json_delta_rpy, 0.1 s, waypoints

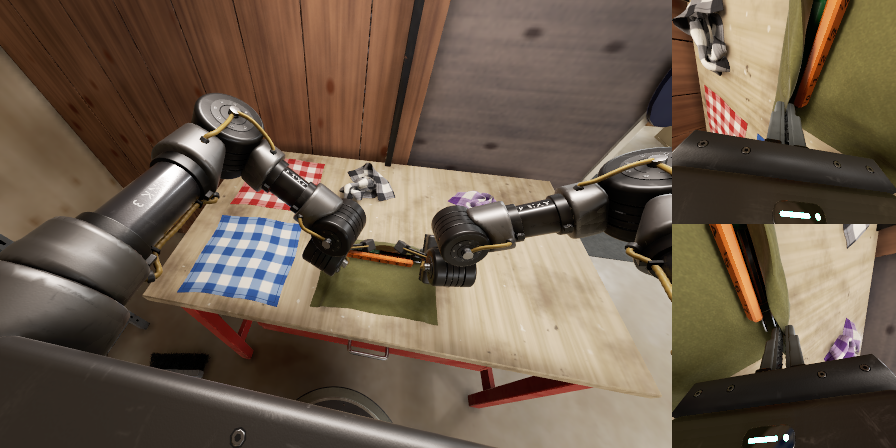R 538 -151 866, 64 0 -77, 77 0 64, 6. L 528 86 867, 64 1 -77, -77 -1 -64, 2. Base. Camera 126 14 1449, 63 12 -77, 18 -98 0

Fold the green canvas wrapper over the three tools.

{"right": {"position": {"x": 0.4, "y": -0.7, "z": 0.1}, "rotation": {"roll": 0.0, "pitch": 0.2, "yaw": -0.1}}, "left": {"position": {"x": -0.4, "y": -0.2, "z": -0.1}, "rotation": {"roll": 0.1, "pitch": 0.3, "yaw": 0.0}, "grip": 0.00}, "base": {"forward": 0.1, "left": 0.0, "turn_left": 0.0}}
